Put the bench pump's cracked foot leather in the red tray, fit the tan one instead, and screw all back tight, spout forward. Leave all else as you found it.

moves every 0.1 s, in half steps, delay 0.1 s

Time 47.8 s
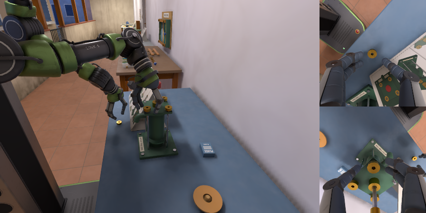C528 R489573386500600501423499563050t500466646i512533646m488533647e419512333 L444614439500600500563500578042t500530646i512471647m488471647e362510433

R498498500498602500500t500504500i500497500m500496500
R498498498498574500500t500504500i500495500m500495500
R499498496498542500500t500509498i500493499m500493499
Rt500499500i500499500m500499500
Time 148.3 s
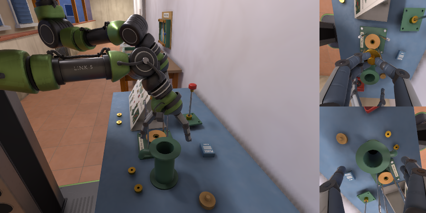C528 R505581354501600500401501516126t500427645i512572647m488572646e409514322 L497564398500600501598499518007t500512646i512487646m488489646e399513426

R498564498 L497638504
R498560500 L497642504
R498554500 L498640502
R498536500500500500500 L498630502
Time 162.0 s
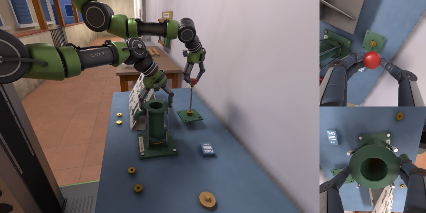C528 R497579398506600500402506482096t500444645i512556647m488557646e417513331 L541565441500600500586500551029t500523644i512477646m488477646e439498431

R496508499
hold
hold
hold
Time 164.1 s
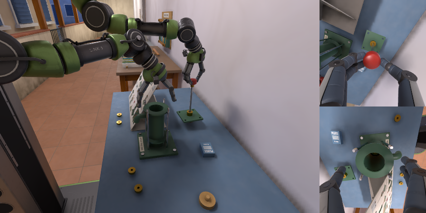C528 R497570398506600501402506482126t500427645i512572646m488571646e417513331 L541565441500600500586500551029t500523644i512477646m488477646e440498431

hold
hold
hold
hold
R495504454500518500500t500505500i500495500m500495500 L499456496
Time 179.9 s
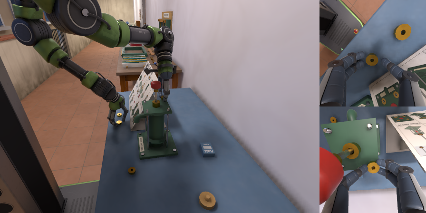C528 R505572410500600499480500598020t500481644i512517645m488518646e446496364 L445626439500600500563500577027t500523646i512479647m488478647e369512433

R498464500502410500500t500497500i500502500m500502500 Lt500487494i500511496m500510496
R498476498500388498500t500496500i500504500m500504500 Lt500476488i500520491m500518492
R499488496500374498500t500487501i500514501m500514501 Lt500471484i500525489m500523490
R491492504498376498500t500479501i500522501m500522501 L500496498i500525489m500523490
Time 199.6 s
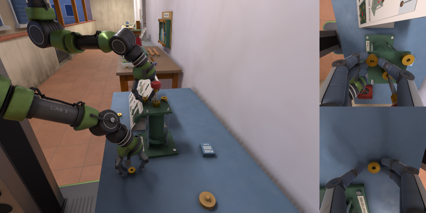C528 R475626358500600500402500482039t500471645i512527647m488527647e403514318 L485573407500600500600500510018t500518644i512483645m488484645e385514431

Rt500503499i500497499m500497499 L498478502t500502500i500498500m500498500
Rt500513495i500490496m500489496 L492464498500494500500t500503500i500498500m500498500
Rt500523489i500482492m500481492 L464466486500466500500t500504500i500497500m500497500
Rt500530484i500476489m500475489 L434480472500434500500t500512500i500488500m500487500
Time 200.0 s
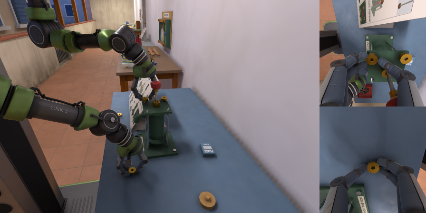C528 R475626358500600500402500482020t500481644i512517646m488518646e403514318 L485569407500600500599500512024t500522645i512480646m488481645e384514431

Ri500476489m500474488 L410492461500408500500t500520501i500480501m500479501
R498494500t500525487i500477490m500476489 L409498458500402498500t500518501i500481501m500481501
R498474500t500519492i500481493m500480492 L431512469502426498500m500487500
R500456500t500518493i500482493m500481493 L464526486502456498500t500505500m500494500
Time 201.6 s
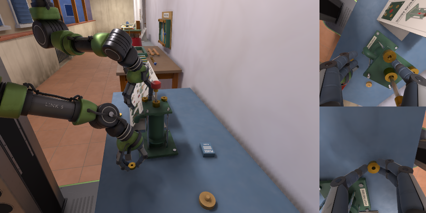C528 R475620358500600500402500482018t500482643i512517646m488518646e399513316 L480573396501600501576499565077t500551645i512458647m488458647e391514428

L431492508500500502500t500488500
L440496543
L479500559t500499500
L514506558t500503500
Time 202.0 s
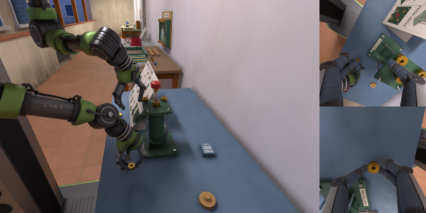C528 R475619358500600500402500482018t500482643i512517646m488518646e399513316 L470572397500600500576499565065t500540645i512458647m488458647e383514433

L541508539t500504500
L547508518
L546504497
L541500480t500504501
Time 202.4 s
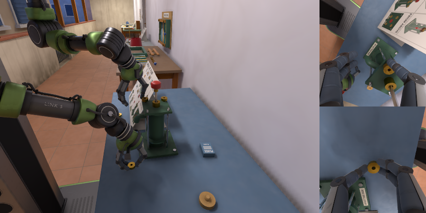C528 R475619358500600500402500482018t500482643i512517646m488518646e400513316 L474573404499600500576500565067t500541645i512458647m488458647e385514432

L530498465
L515498456
L498498453t500496500
L481496455t500494500
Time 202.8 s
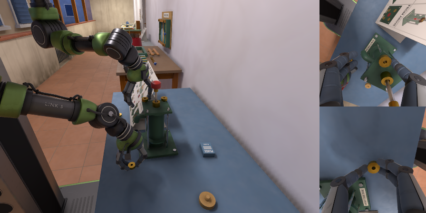C528 R475619358500600500402500482018t500482643i512517646m488518646e400513316 L480573401500600500575500566075t500550646i512458647m488458647e390514429

L457492460t500491500
L439490467t500489500
L442492482t500488500
L460494494
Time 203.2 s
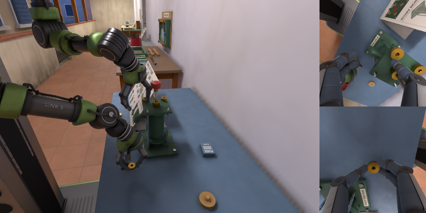C528 R475620358500600500402500482018t500482643i512517646m488518646e399513316 L475572393500600500576500564070t500544646i512458647m488458647e388514430

Lt500500499
Lt500503500
Lt500504500
hold
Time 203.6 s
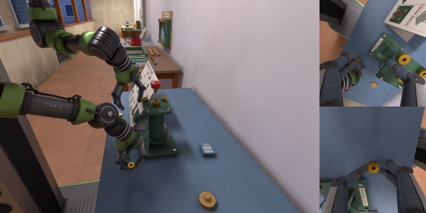C528 R475619358500600500402500482018t500482643i512517646m488518646e400513316 L472571393500600500576500565067t500542645i512458647m488458647e387514430

hold
hold
hold
R496498501 L496498499
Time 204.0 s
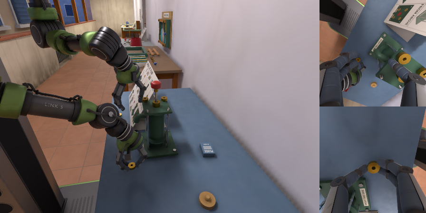C528 R475619358500600500402500482018t500482643i512517646m488518646e400513316 L472571393500600500576500565070t500544645i512458647m488458647e387514430

L496500499
hold
R498498500
hold
hold
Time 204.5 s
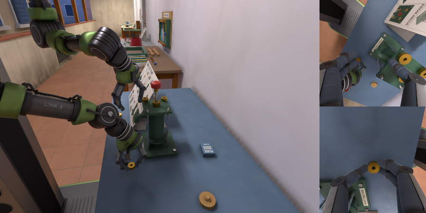C528 R475619358500600500402500482018t500482643i512517646m488518646e399513316 L472572393500600500576500565070t500544645i512458647m488458647e387514430

L484500525
Rt500518493m500481492 L477500550
L493504564
L518506561
L538506541
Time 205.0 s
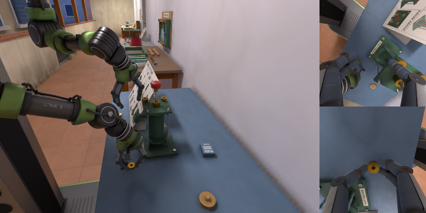C528 R475619358500600500402500482018t500482644i512517646m488518646e399513316 L470572400500600500576500565070t500544645i512458647m488458647e383514433

L545506520
L546504497
L543500480t500503500
L534498464
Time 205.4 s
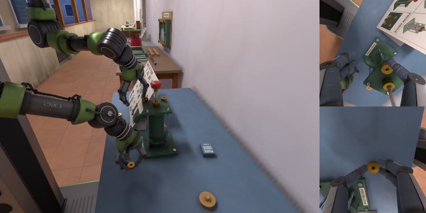C528 R475619358500600500402500482018t500481644i512516646m488517646e399513316 L476573404500600501575500566071t500546645i512458647m488458647e387514430

L520498455
L498498453t500495500
L479496455t500493501
L455492460t500491501
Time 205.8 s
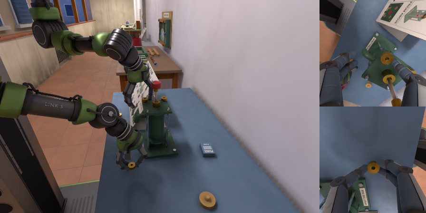C528 R475619358500600500402500482018t500481644i512516646m488517646e399513316 L480573399500600500576500565076t500551645i512458647m488458647e391514428

L436490472t500488500
L431492508t500488500
L442496543
L479502559t500501500
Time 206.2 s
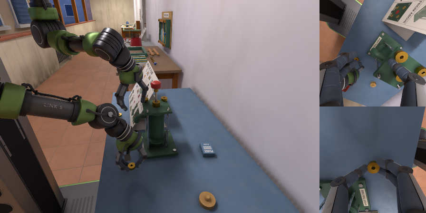C528 R475619358500600500402500482018t500481644i512516646m488517646e399513315 L473572394500600500576499564067t500542646i512458647m488458647e387514430

L516506559t500504500
L541508539
L547506518
L544504497
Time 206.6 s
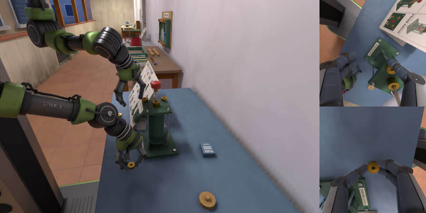C528 R475619358500600500402500482018t500481644i512516646m488517646e399513316 L472573403500600500576500565068t500543646i512458647m488458647e383514432

L539500480t500503500
L530500463
L518498455
L500498453t500495500
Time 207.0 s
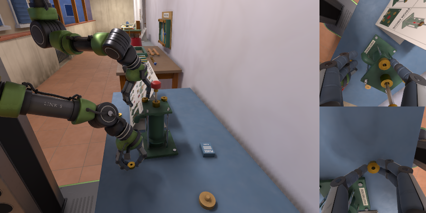C528 R475619359500600500402500482018t500481644i512516646m488517646e399513316 L479573403500600500575500566075t500549645i512458647m488458647e389514430

L481496453t500492500
L455492460t500491500
L436490472t500489500
L429492508t500488500
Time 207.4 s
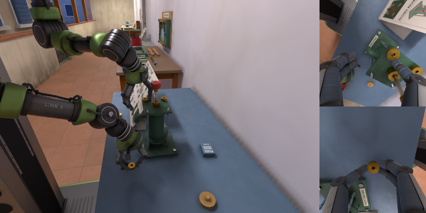C528 R475619358500600500402500482018t500481644i512516646m488517646e399513316 L479573395500600500576500565076t500550645i512458647m488458647e391514428

L442498543t500492500
L479502559t500500501
L514506560t500504500
L538506541
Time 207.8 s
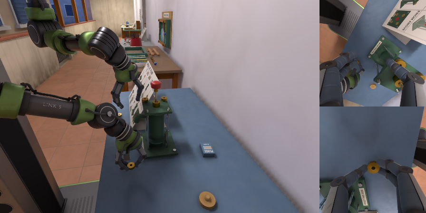C528 R474619358500600500402500482018t500481644i512516646m488517646e399513316 L469572399500600500576500565065t500539645i512458647m488458647e383514433

L547506520t500503500
L546504497
L541502480
L530500463t500501500
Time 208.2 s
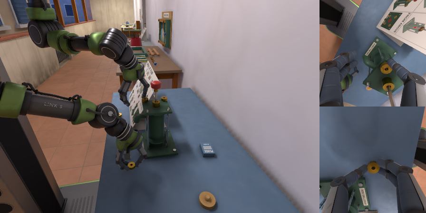C528 R475619358500600500402500482018t500481644i512516646m488517646e399513316 L476573405499600501575500566069t500544646i512458647m488458647e386514431

L519498457t500498500
Ri500482492 L507498465t500496500
Lt500493500
L494498489t500492500
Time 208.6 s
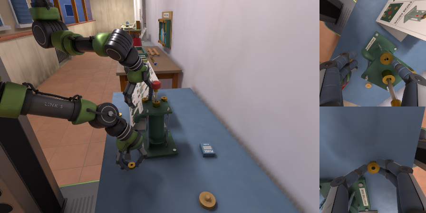C528 R475619358500600500402500482018t500481644i512516646m488517646e399513316 L481573400500600500576500565075t500549645i512458647m488458647e391514428

Lt500492500
Lt500491500
Lt500491500
Lt500490500
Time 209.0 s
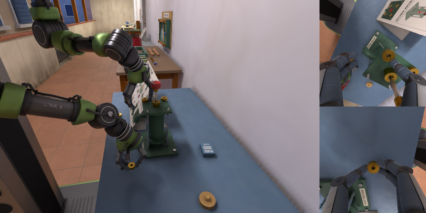C528 R475619358500600500402500482018t500481644i512516645m488517646e399513316 L481573398500600500576500565074t500548645i512458647m488458647e391514428

L493500496
L484498487t500490499
L474498476t500490499
L453494470
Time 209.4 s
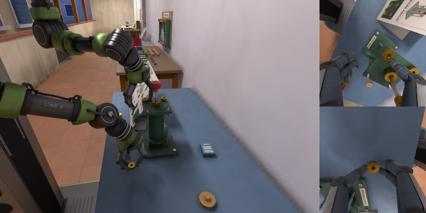C528 R475619358500600500402500482018t500481644i512516645m488517646e399513316 L481573397500600500576500565071t500546646i512458647m488458647e391514428

L434490476t500491499
L432490504t500496500
L445496538t500502501
L479502559t500506501
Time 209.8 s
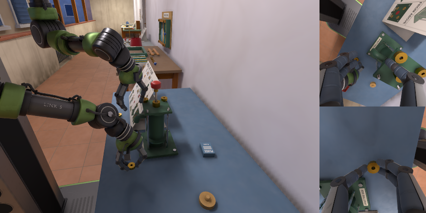C528 R475619358500600500402500482018t500481644i512516645m488517646e399513316 L473572394500600500576499565063t500537645i512458647m488458647e387514430

L514506562t500506500
L538506545t500504500
L546508524
L545504499
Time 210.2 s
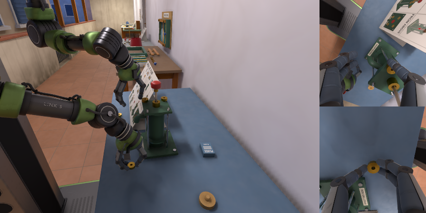C528 R475619358500600500402500482018t500481644i512516645m488517646e399513316 L472573403500600500576500565069t500543645i512458647m488458647e383514433

L543502480t500502500
L534500464t500502500
L522498454t500499500
L500498449t500496500
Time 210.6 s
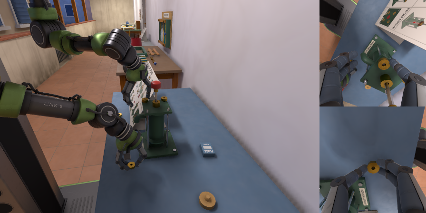C528 R475619358500600500402500482018t500481644i512516645m488517646e399513316 L479573403500600500575500566073t500548645i512458647m488458647e389514430

L482496451
L456492458t500493500
L437490470t500491500
L430492504t500490500
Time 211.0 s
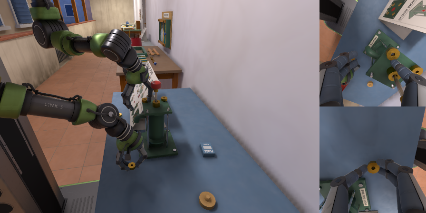C528 R475619358500600500402500482018t500481644i512516645m488517646e399513316 L478573394500600500576500565075t500549645i512458647m488458647e390514429

L438496540
R498498502 L475500560t500499500
L511506564t500503500
L537506547
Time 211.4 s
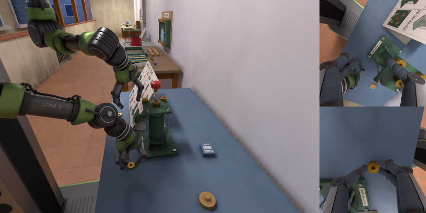C528 R474619358500600500402500482018t500481644i512516645m488517646e399513316 L469572399500600500576500565066t500541645i512458647m488458647e383514433

L548506524
L547504500
L543500480
L534498464t500501500
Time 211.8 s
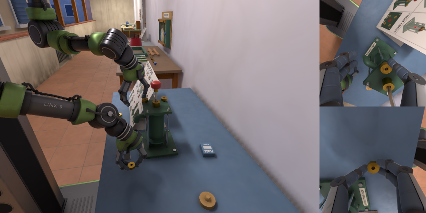C528 R475619358500600500402500482018t500481644i512516645m488517646e399513316 L477574405499600501576500566070t500544645i512458647m488458647e387514430

L522496452
L500498449t500497500
L484498450t500495501
L488496459t500493501
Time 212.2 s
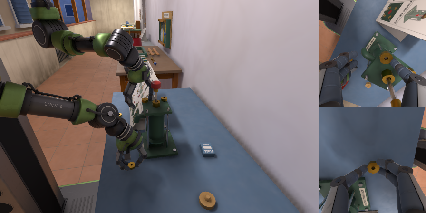C528 R475619358500600500402500482018t500481644i512516645m488517646e399513316 L480573398500600500576500565075t500549645i512458647m488458647e391514428

L502496472t500491500
L524498503t500492500
L540500533t500499500
L534502564t500502500
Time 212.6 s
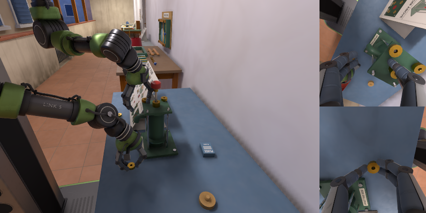C528 R475619358500600500402500482018t500481644i512516645m488517646e399513316 L481573394500600500576500565067t500542646i512458647m488458647e393514427

L518500581
L502500568
hold
hold
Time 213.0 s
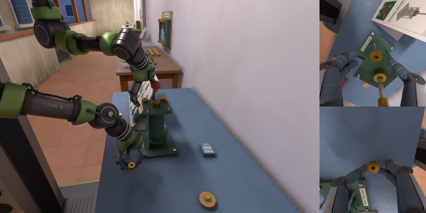C528 R475619358500600500402500482018t500481644i512516645m488517646e399513316 L485573406500600500576500565069t500543646i512458647m488458647e392514428

hold
hold
hold
hold
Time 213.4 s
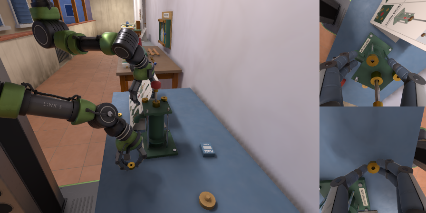C528 R475619358500600500402500482018t500481644i512516645m488517646e399513316 L485573407500600500576500565069t500544646i512458647m488458647e392514429

hold
L500498502
hold
hold
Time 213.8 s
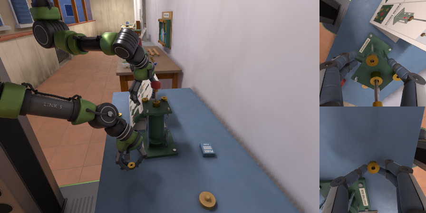C528 R475619358500600500402500482018t500481644i512516645m488517646e399513316 L485573407500600500576500565069t500544646i512458647m488458647e392514428

hold
L498486500500496500500t500497500i500503500m500503500
R500492500 L498470500500494500500t500488500i500511500m500512500
R502454498500506500500 L498450500500488500500i500512500m500512500
R509410498500514500500 L495442503500484500500t500497500i500502500m500502500
